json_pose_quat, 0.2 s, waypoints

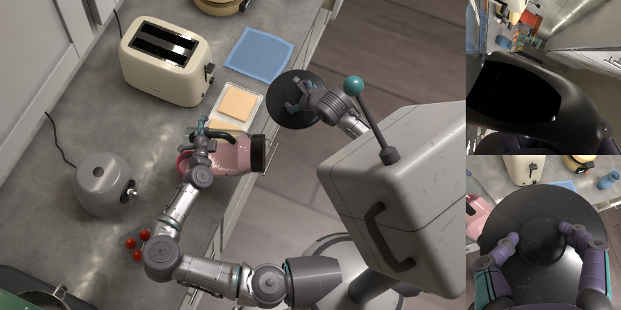R 434 70 421, 62 25 -74, 65 -70 30, 41, tips 0 -30 96, 8 20 96, -8 26 97. L 470 279 277, 98 -21 0, 7 36 93, 0, tips 0 -4 90, 8 25 29, -8 26 29. Camera -180 317 1519, 40 -7 -92, -11 -99 3
{"right": {"position": [0.434, 0.070, 0.421], "rotation": [0.016, 0.849, 0.389, 0.357], "gripper": 0.041, "thumb": [0.000, -0.030, 0.096], "index": [0.008, 0.020, 0.096], "middle": [-0.008, 0.026, 0.097]}, "left": {"position": [0.470, 0.279, 0.277], "rotation": [0.623, 0.456, 0.540, 0.336], "gripper": 0.000, "thumb": [0.000, -0.004, 0.090], "index": [0.008, 0.025, 0.029], "middle": [-0.008, 0.026, 0.029]}}

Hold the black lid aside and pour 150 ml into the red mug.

{"right": {"position": [0.433, 0.070, 0.422], "gripper": 0.027, "thumb": [0.000, -0.011, 0.092], "index": [0.008, 0.007, 0.093], "middle": [-0.008, 0.007, 0.092]}, "left": {"position": [0.470, 0.279, 0.278], "rotation": [0.622, 0.453, 0.548, 0.327], "thumb": [0.000, -0.006, 0.089], "index": [0.008, -0.008, 0.013], "middle": [-0.008, -0.009, 0.013]}}
